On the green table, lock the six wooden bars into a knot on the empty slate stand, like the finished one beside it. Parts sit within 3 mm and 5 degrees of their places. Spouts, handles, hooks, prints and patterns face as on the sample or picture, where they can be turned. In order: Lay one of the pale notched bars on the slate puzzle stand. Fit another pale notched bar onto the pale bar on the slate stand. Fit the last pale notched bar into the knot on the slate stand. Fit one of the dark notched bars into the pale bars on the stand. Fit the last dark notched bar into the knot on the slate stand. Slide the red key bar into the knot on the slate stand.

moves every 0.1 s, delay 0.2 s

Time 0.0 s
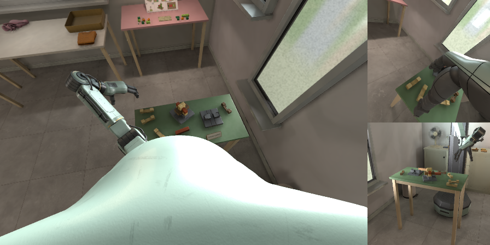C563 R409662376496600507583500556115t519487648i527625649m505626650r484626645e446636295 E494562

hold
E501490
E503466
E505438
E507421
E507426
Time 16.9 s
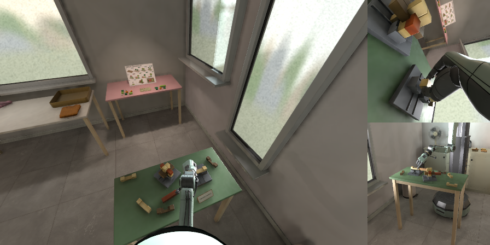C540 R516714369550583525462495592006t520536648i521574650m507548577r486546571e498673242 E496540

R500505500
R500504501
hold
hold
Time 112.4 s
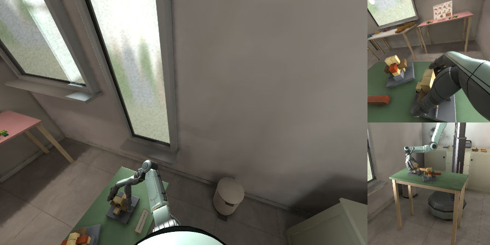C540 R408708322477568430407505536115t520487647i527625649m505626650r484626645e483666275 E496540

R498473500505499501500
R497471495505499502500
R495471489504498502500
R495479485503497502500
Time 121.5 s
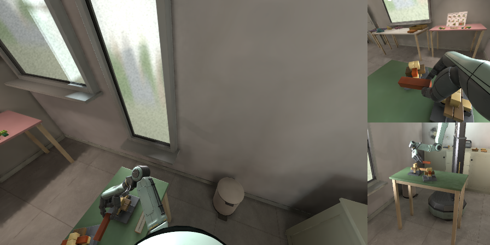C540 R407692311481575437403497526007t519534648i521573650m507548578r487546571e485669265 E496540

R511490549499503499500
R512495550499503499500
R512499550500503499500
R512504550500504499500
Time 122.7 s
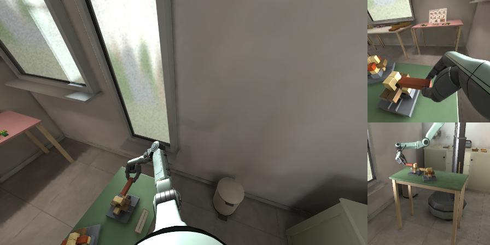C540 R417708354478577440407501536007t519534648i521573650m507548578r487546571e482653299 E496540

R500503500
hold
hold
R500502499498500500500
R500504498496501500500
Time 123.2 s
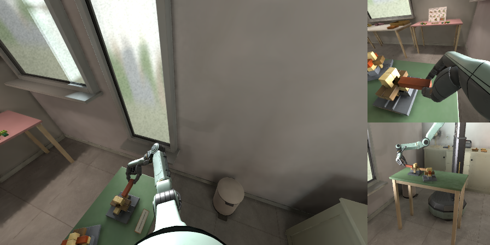C540 R417709353478577440407501536007t519534648i521573650m507548578r487546571e482653299 E496540

R500503498496501501500
R500501498
R500500498500500500500
R499500496
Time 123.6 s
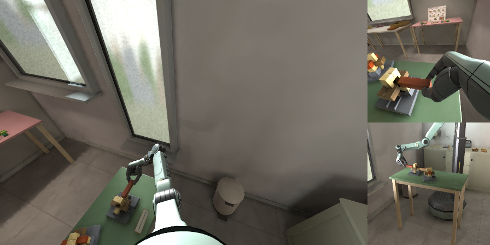C540 R417711352476574437407502537007t519534648i521573650m507548578r487546571e482652300 E496540

R498499495
R498500495
R499500495
R499500495
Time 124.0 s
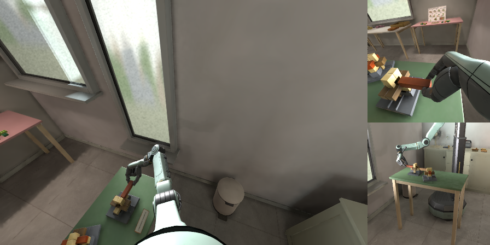C540 R416710351477574437407502537007t519534648i521573650m507548578r487546571e482654298 E496540

R498500495
R498500495
R498500494
R499500494
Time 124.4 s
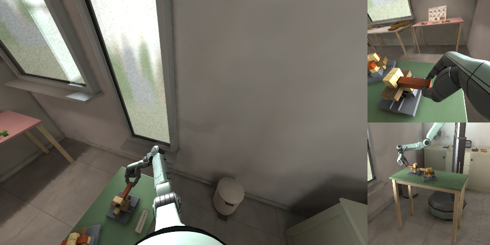C540 R415710349477574437407502537007t519534648i521573650m507548578r487546571e482655296 E496540

hold
hold
hold
R498500496
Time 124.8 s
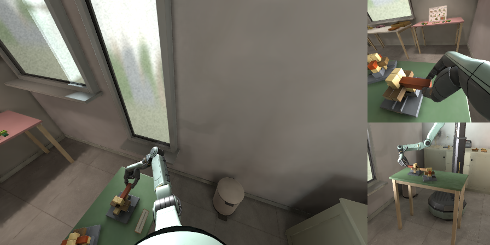C540 R415711347477574437407502537007t519534648i521573650m507548578r487546571e482656294 E496540

R497499492
R497499489
R497500489501500500500
R497500490
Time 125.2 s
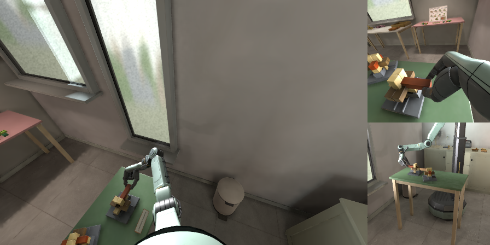C540 R414710344477574437407502537007t519535648i521573650m507548578r487546571e482658291 E496540

R497500490
R497500490500499500500
R497499490
hold
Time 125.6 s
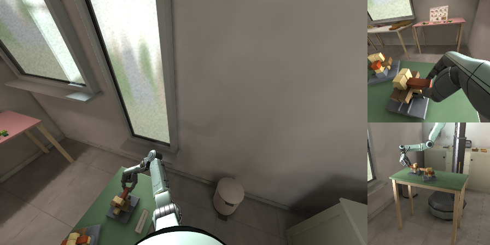C540 R412710340477575438407502536007t519535648i521573650m507548578r487546571e482660287 E496540

R499500498
hold
hold
hold
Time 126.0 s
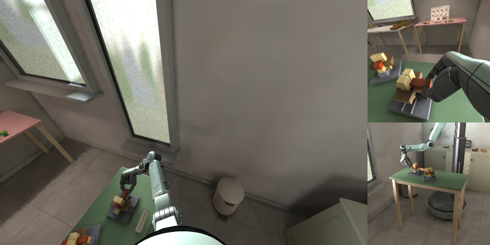C540 R412710338477575438407502536007t519534648i521573650m507548578r487546571e482661286 E496540

hold
R499500497
R498500493
R498500492500501500500
R498500492
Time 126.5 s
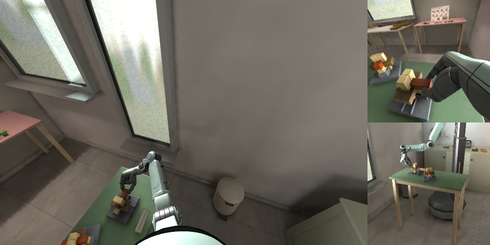C540 R412710338477575438407502536007t519535648i521573650m507548578r487546571e482662284 E496540

R498501492
R498500492
R498500493
R498500495
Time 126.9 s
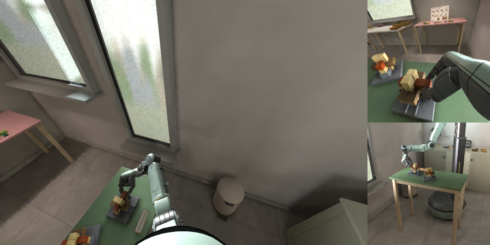C540 R411710335477575438407502537007t519535648i521573650m507548578r487546571e483663281 E496540

hold
R500500499
hold
hold
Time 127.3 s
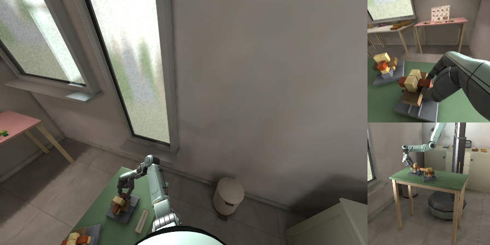C540 R410710333477575438407502537007t519534648i521573650m507548578r487546571e483664280 E496540

hold
R501500502
R501500503
hold
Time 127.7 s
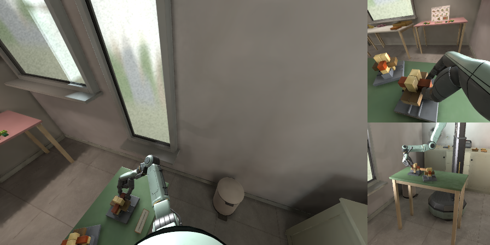C540 R410710333477575438407502537007t519534648i521573650m507548578r487546571e483664280 E496540

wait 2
Rt501511497i502489497
Rt501500500i500499500
Rt500499500i500501500
hold
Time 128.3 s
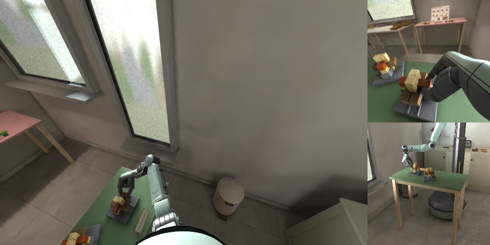C540 R410710333477575438407502537009t519533648i521574650m507548578r487546571e483664281 E496540

Rt500500499i500501500
Rt500499500
Rt500496500i499505500m500500501
Rt500493500i498510499m500501505r500501504
Rt501495500m500503508r500501505
Rt500499500i499505500r500501505
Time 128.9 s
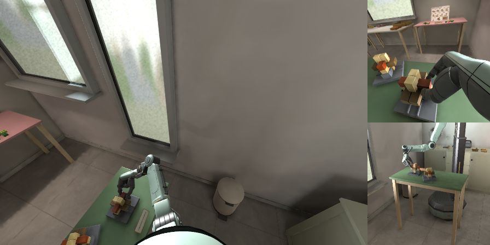C540 R410710333477575438407502537017t519528648i520580650m507548579r487546572e483664281 E496540

Rm501501504r500502505
Rm501500503
Rt500501500m500501502
Ri500499500m500501502
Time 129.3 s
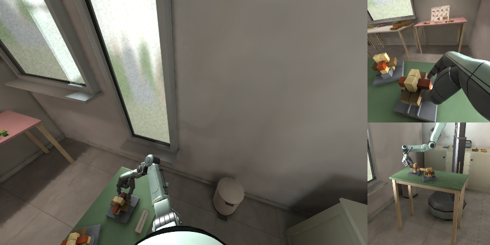C540 R410710333477575438407502537021t519527648i520585650m508550587r487548579e483664281 E496540

hold
Rm500501502
hold
R501497502
R502491505m500501501
R503485508
R503483509
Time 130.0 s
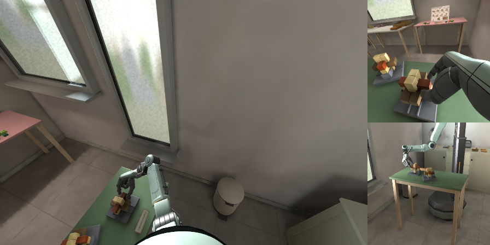C540 R411709334477575438407502537022t519528648i520585650m508552589r487548579e483663281 E496540

R503480510
R503476510
R504473510
R504470511
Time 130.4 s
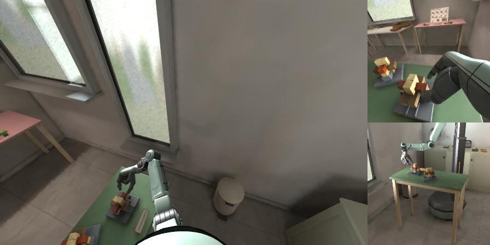C540 R412701338477575438407502537022t519528648i520585650m508552590r487548579e483662285 E496540

R504471510
R503478508
R502486505
hold
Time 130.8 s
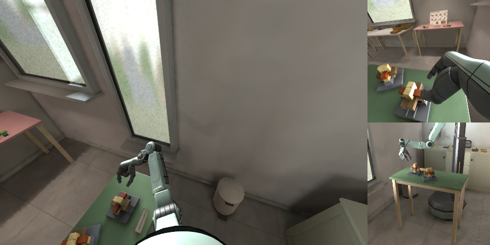C540 R414688343477575438407502537022t519528648i520585650m508552590r487548579e482659289 E496540

hold
hold
hold
hold
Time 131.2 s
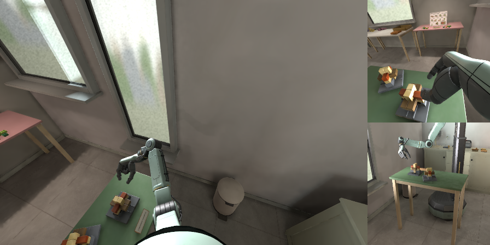C540 R414686343477575438407502537022t519528648i520585650m508552590r487548579e482659290 E496540

hold
hold
hold
hold
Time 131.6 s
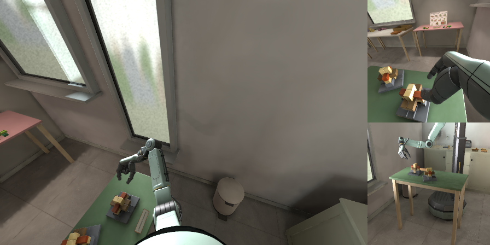C540 R414686343477575438407502537022t519528648i520585650m508552590r487548579e482659290 E496540

hold
hold
hold
hold
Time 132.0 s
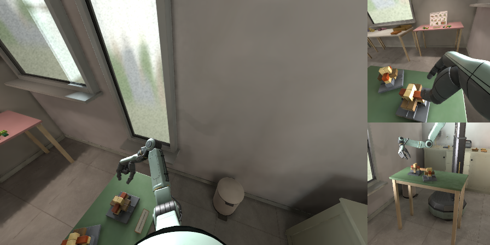C540 R414686343477575438407502537022t519528648i520585650m508552590r487548579e482659290 E496540

done
